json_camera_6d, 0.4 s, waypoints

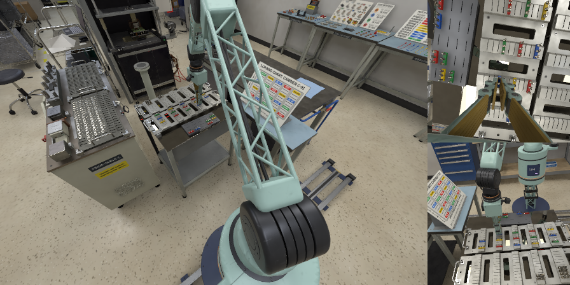R -108 -310 1194, 0 63 77, -62 -61 50, 6. Camera 795, 0 -64 -77
{"arm": {"position": [-0.108, -0.310, 1.194], "rotation": [-0.785, 0.476, -0.395, -0.619, -0.608, 0.497], "gripper": 0.006}}

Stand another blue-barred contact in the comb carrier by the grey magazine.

{"arm": {"position": [-0.107, -0.309, 1.193], "rotation": [-0.785, 0.476, -0.396, -0.619, -0.608, 0.497], "gripper": 0.022}}
